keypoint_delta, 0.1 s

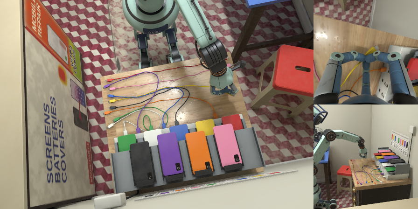R 211 1008 343, 32 92 -22, -17 -17 -97, 1, tips 0 -9 132, 7 4 129, -7 5 132. Base. Camera 1054, -7 96 28, 100 7 0

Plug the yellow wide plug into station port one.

R503504496496497482492499492t500504497i498499499m506496496 B500500500
